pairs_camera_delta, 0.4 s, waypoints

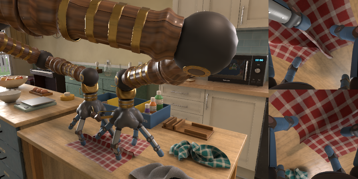R -30 238 787, 0 97 23, 47 -20 86, 99, tips 0 -60 179, 146 0 157, 0 59 179, -146 0 158. L -195 219 918, 1 97 23, -47 21 -86, 107, tips 0 65 178, 140 0 163, 0 -62 178, -143 0 160. Base. Camera 437, 0 -97 -23

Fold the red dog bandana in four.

R: position x=+0 y=+7 z=+1 thumb thumb_x=+0 thumb_y=+1 thumb_z=+0 index index_x=+0 index_y=+0 index_z=+0 middle middle_x=+0 middle_y=+0 middle_z=+0 ring ring_x=+1 ring_y=+0 ring_z=+1 | L: position x=+0 y=+2 z=+0 rotation rx=-0.3 ry=+0.0 rz=+0.2 grip=-1 thumb thumb_x=+0 thumb_y=-1 thumb_z=+0 index index_x=+5 index_y=+0 index_z=-4 middle middle_x=+0 middle_y=+0 middle_z=+1 ring ring_x=-1 ring_y=+0 ring_z=-1 | base forward=+0 left=+0 turn_left=+0.0
